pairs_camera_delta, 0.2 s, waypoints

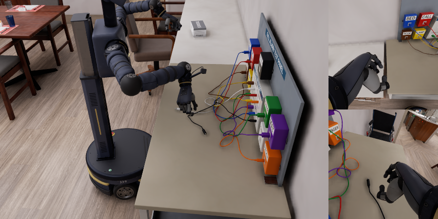R 146 19 1444, 39 83 41, -36 54 -76, 14, tips 17 26 106, 17 68 108, 6 43 74, -10 40 66, -22 39 59. L 65 -516 1995, 13 99 9, -98 14 -14, 13, tips 17 -27 107, 17 -67 107, 6 -43 74, -10 -40 66, -21 -39 59. Base. Camera 941, -4 -82 -57

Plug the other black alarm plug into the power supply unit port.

R: position x=+25 y=+18 z=+1 rotation rx=-1.3 ry=+23.7 rz=+12.0 grip=+1 thumb thumb_x=+0 thumb_y=+0 thumb_z=+0 index index_x=+0 index_y=+0 index_z=+0 middle middle_x=+0 middle_y=+0 middle_z=+0 ring ring_x=+0 ring_y=+0 ring_z=+0 little little_x=+1 little_y=+0 little_z=-1 | L: position x=+0 y=+0 z=+0 grip=-1 thumb thumb_x=+0 thumb_y=+0 thumb_z=+0 index index_x=+0 index_y=+0 index_z=+0 middle middle_x=+1 middle_y=+1 middle_z=-1 little little_x=+0 little_y=+1 little_z=-1 | base forward=+0 left=+0 turn_left=+0.1
